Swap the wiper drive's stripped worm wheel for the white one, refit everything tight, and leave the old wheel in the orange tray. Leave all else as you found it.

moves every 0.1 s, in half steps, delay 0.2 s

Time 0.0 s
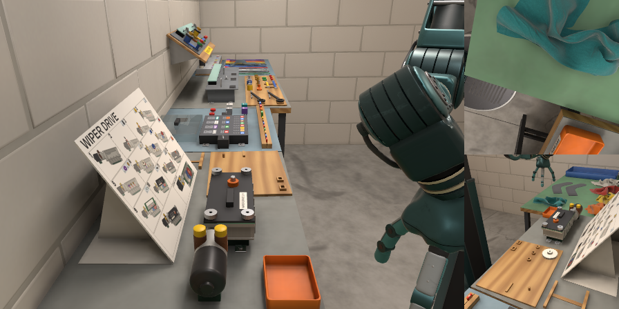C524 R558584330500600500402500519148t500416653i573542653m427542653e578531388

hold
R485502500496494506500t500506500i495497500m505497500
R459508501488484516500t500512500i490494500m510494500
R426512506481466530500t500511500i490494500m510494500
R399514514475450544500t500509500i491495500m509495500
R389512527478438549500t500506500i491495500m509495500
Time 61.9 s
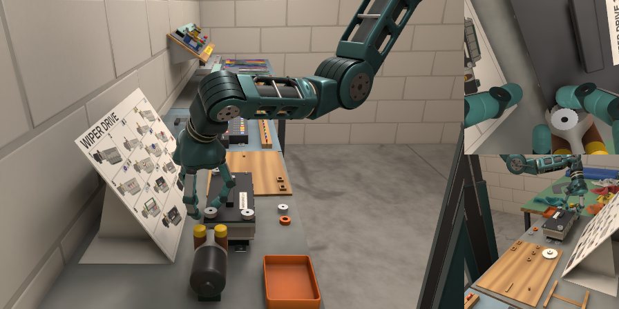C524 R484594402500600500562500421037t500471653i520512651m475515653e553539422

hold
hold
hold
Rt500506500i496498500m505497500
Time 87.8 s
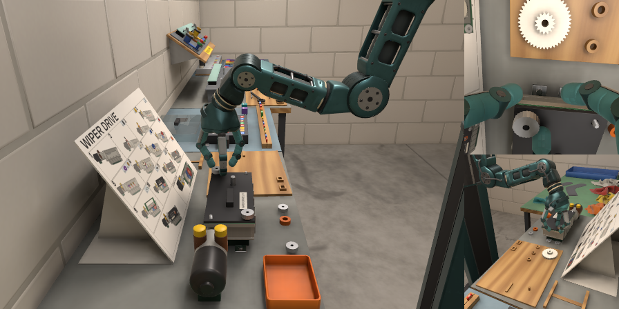C524 R492595453501600500594499466041t500472653i525514653m475515653e573551445

R466500471501598502500m498501501
R460498503500600500500m496502502
R475500533500600500500m496502502
R507500532500598500500
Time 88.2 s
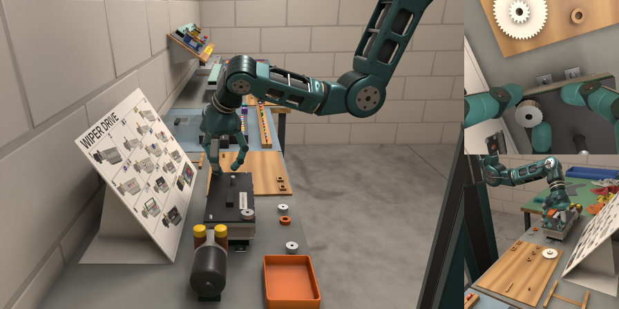C524 R491595447500600500562500422038t500472653i525514653m479512651e566549442

R533498516500584500500
R522498499500516500500
R500498489500444500500
R494500487500406500500m503499499
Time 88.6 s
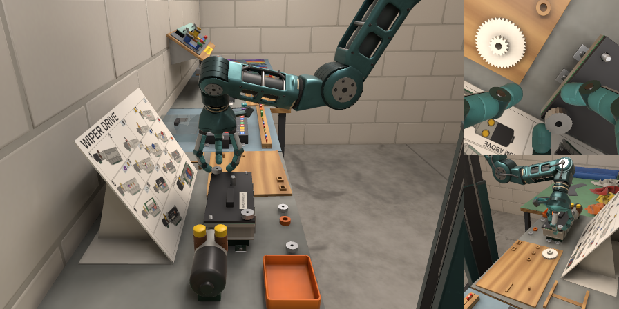C524 R492595453500600500495500400042t500472653i525514653m473516653e557545441

R501502488500398500500m504498498
R509502496500398500500m505497498
R511500506500398500500m506497498
R508500518500398500500m507496498
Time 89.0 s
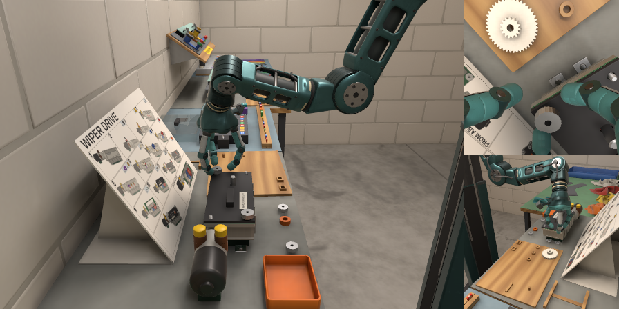C524 R490595450500600499548500412044t500472653i525514653m471517654e564548442

R502500523501410502500
R510500502502480504500m508495497
R517498475501554502500m507496498
R497500464500590500500m504497499
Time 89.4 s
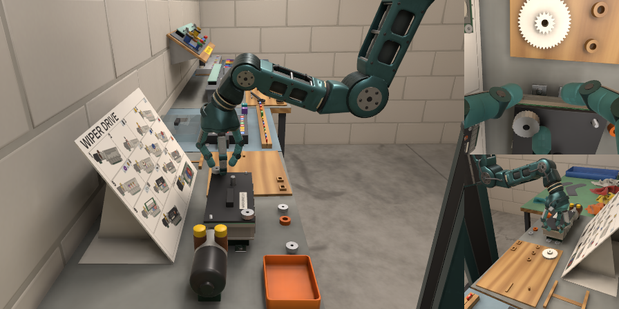C524 R492595453501600500594499465042t500472653i525514653m473515653e572550446

R467500469501590502500m498501501
R468498481501558502500m496502501
R486498493500522500500m496502501
R498500501
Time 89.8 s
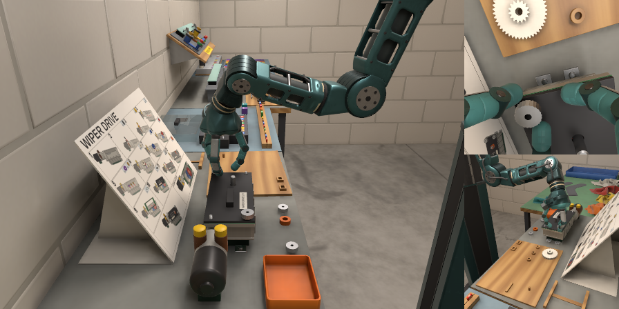C524 R491595447500600500564500423038t500472653i525514653m479512651e567549442

hold
R500500504500506500500
R492500521500540500500
R488500538500576500500
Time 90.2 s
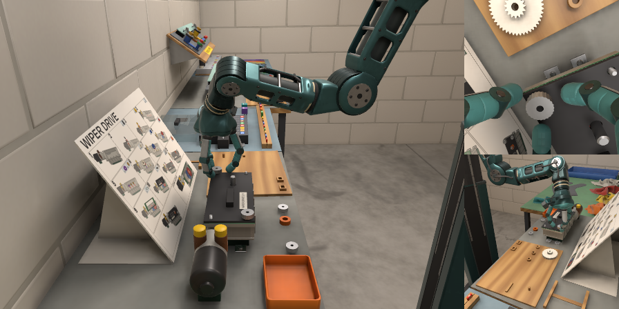C524 R489595447500600500556500417040t500472653i525514653m475514652e563547441

R509500531500594500500
R532500514500586500500
R522500501502518499500
R500498491502442499500
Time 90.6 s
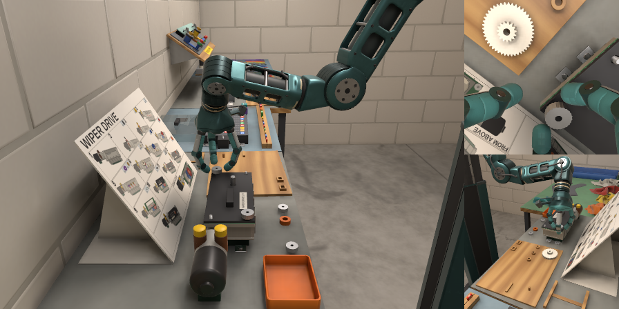C524 R489595452500600499512500401040t500472653i525514653m475514652e557545442

R496500486499406498500
R502500486499398498500m504498499
R509500496500398500500
R510500507500398500500m507496499
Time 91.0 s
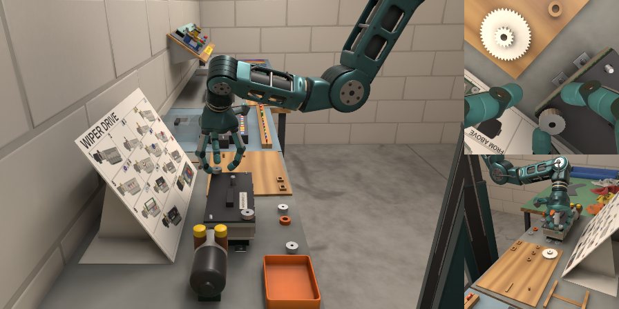C524 R490595451500600499540500408044t500472653i525514653m471517653e564548442

R506500519501398502500m507496498
R502500523501412502500m508495498
R511500504501480502500m508495498
R518500477501554502500m508495498
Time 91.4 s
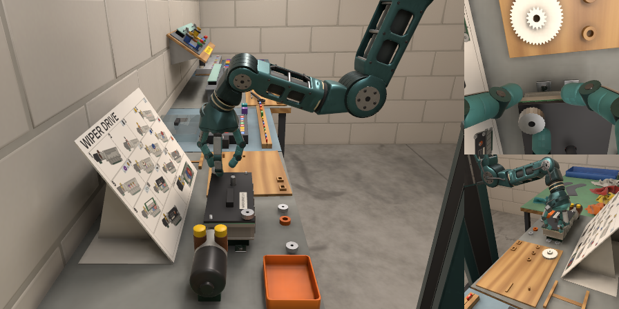C524 R492595451501600500587499451043t500472653i525514653m471517654e571550445

R496500462501590502500m504498499
R465498470501598502500m498501500
R460498503500598500500m496502501
R473500534500598500500m496502501
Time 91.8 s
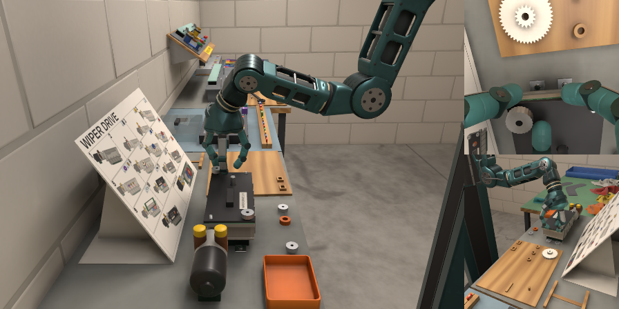C524 R494595449500600500575500434037t500472653i525514653m480512651e571550443

R508500534500598500500
R533498516500586500500
R523498498500518500500
R500498489500442500500
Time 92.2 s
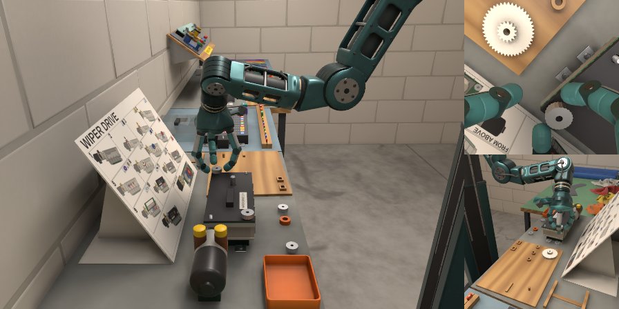C524 R489595452500600500512500401040t500472653i525514653m476514652e557545441

R495502485499406498500
R501502488501398497500m504498499
R510502498500398500500m506497498
R512500508501398502500
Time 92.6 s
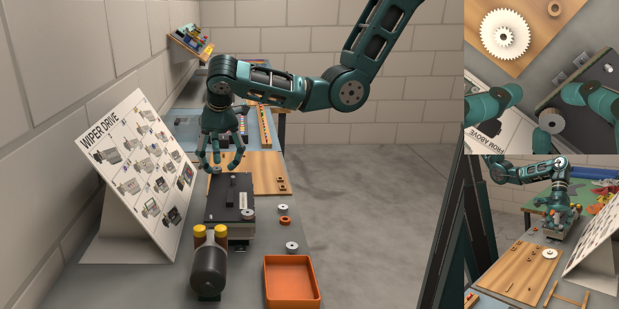C524 R490594451500600499540499408044t500472653i525514653m471517654e564548442

R506500519501398502500m507496498
R501498522499412503500m508495497
R510498502499480503500m509495497
R518498477501554502500
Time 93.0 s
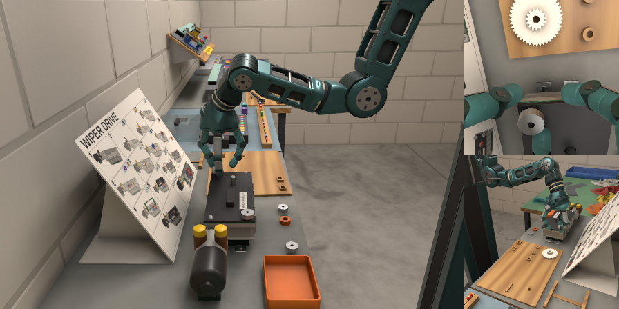C524 R492595452501600500591499458043t500472653i525514653m472516653e572550446

R494498467500596500500m502499500
R462496473500610500500m497502501
R464498483502616499500m496502502
R483502496502608499500m497502501
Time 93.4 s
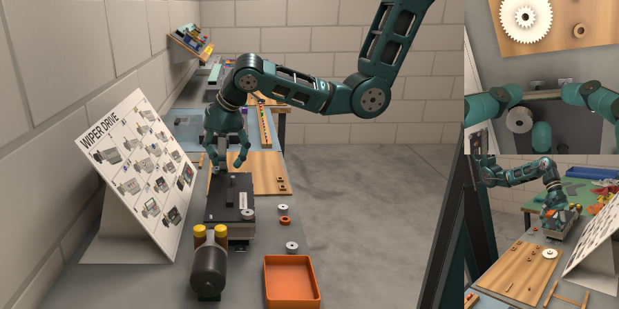C524 R493594449500600499574499433037t500472653i525514653m479512651e571550443

R497502503501568502500
R502500504
hold
hold
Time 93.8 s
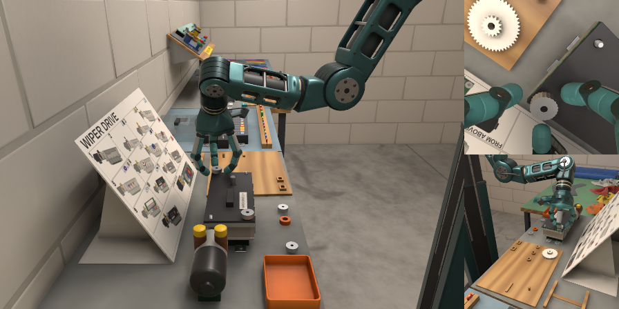C524 R488595447500600500512500401041t500472653i525514653m475514652e556544440

Rt500503500i497498500m502499500
Rt500505500i495497500m504497500
Rt500505500
Rt500505500i495497500m504497500
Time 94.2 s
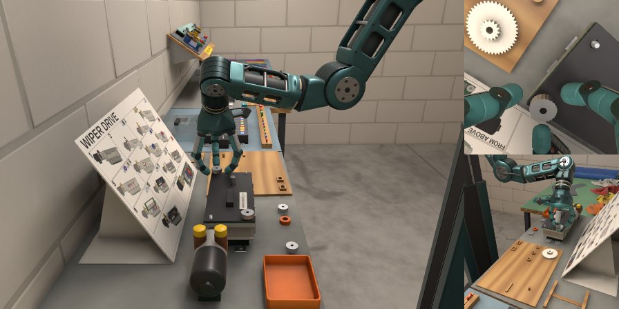C524 R489594447499600500511500401040t500472653i524514653m475514652e556544440

Rt500505500i495497500m504497500
Rt500505500i495497500m504497500
Rt500505500i495497500m505497500
Rt500505500i500500499m505497500
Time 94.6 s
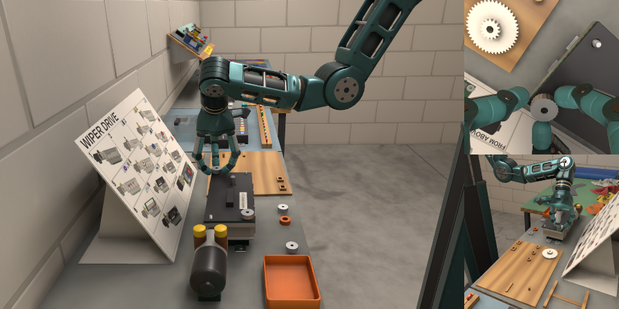C524 R489594447499600500511500401027t500479653i519511653m480512653e556544440

Rt500503499i495497498m504498498
Rt500509495i486492492m512493493
Rt500512493i481489490m516491490
Rm515491491
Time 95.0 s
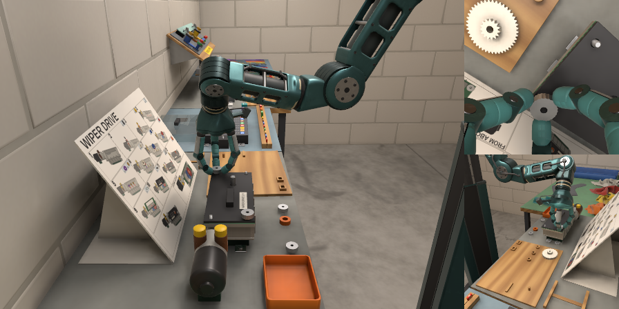C524 R489594447499600500511500401022t500483653i518510653m483510653e556544440

Rt500511495i483490491m515492492
R500496500
R500492500500494500500
R500492500500464500500
R499494498500432500500t500512494i481489489m517491491
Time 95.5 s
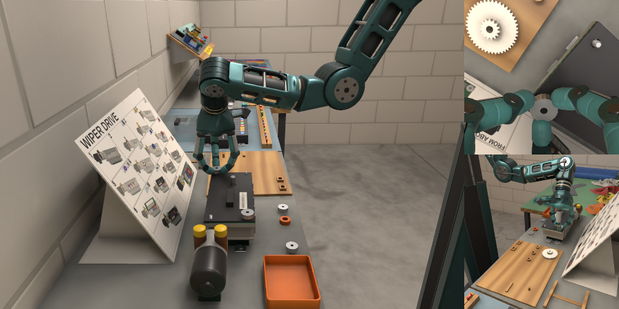C524 R489594447500600500511500401019t500484652i516509653m484509652e556544440

R499494498500416500500t500514493i478487487m519490489
R502498499500414500500t500515492i476486485m520489488
R500500500500414500500m520489488
R498500501501418502500m520490488
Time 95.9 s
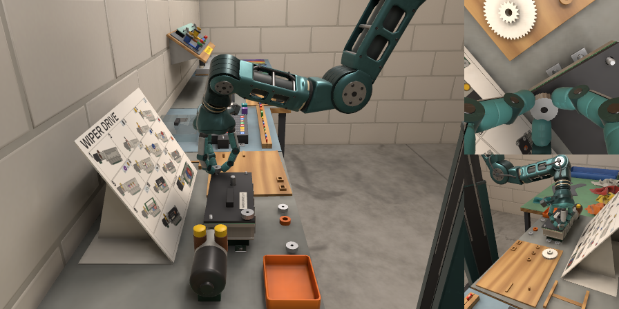C524 R488594447500600500551500414019t500484652i517510653m484509652e562547441

R498500501499448503500i477487486m520490489
Rm520490489
R502500499500498500500t500512494i480488488m517492491
Rt500509495i483490490m514494493
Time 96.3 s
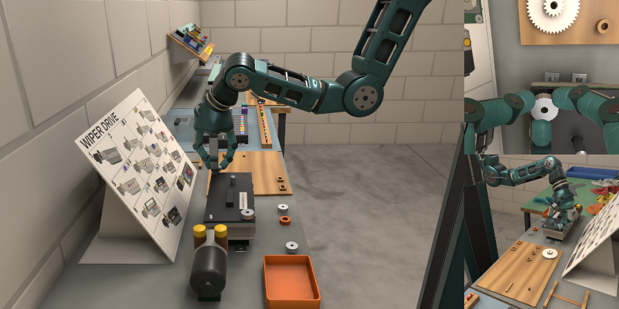C524 R488593447500600500588500453019t500484652i517510653m484509652e569549443

R503498503i482489490m514494493
R514492516500502500500m514494493
R527484532500504500500m514494493
R550486559500508500500m514494493
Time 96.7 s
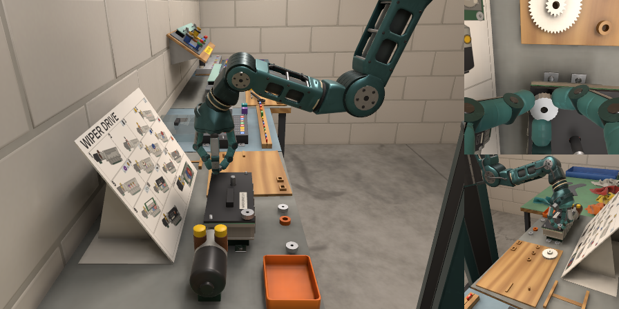C524 R489593447500600500588500453019t500484651i517510653m484509652e569549443

R569494581499512498500m514494493
R578500592499512498500m514495493
R579502594500512500500m514495493
R578508592500512500500m514495493
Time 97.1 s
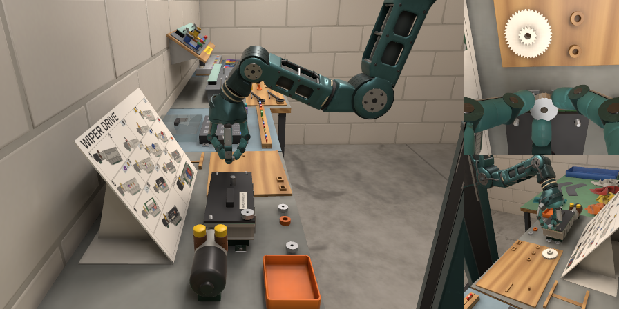C524 R500591461500600500585500447019t500484651i517510653m484509652e580552447

R573520586502512499500t501512495i480488488m517494492
R553550562502510499500t501510496i482489490m515495493
R532580538t501511495i480488488m517494492
R514590518502502499500t501513493i478487486m519493490
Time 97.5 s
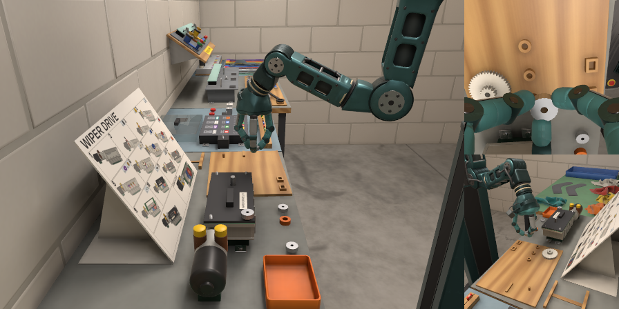C524 R515593478500600499581500441019t500484651i517510653m484509652e590553447

R504584505t501515492i476486484m521492488
R499562498t501515493m521492489
R499540498t501514493i477486486m521492489
R498518501t501512494i480488488m518494491
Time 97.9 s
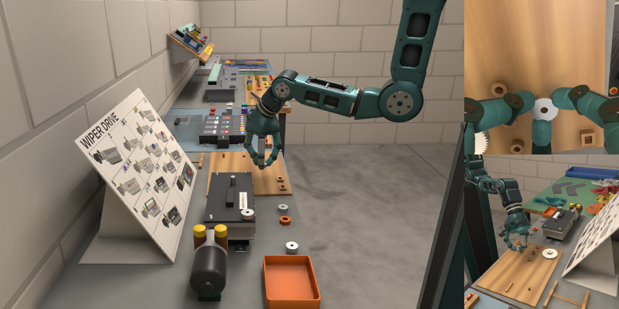C524 R520611484500600500579500439019t500484651i517510653m484509652e594554446

Rt501509496i483489491m515496494
Rt501510496i481489490m516495493
Ri481489489m515496493
Rt501507497i486491492m511497495
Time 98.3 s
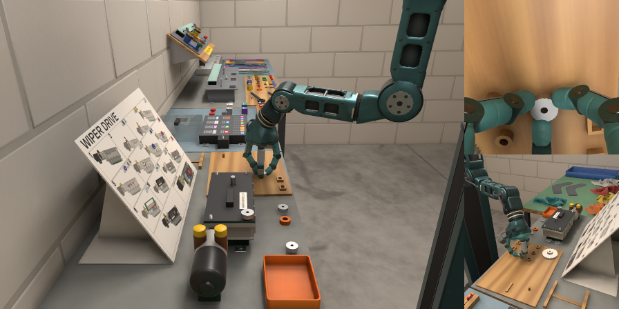C524 R520616484500600500579500439019t500484652i517510653m484509652e594553446

Rt500502499i495497498m504499499
Rt500499500i501500500m499500500
Rt500499500
Rt500498500i501501500m499501500
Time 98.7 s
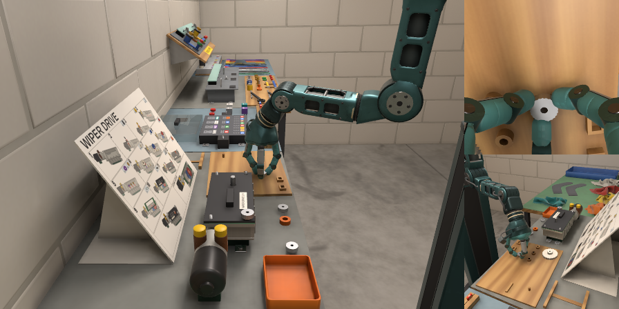C524 R519616484500600500579500439022t500483652i518510653m483510652e594554446

Rt500498500i502501500m498501500
Rt500494500i505503500m495503500
Rt500491500i508505500m492505500
Rt500492500i508505499m494503500
Ri507504499
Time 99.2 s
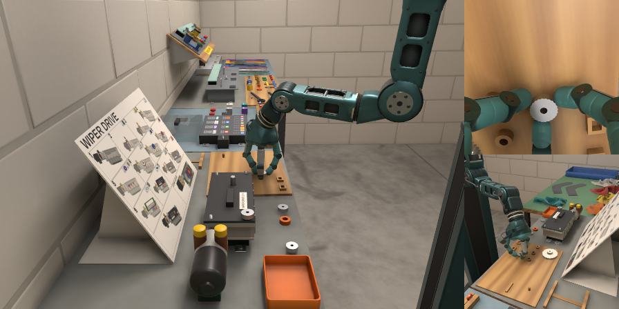C524 R519616484500600500579500439027t500480652i520511653m481511652e594554446

Ri502501500
Ri499499500
R500496500
R500474500i498499500
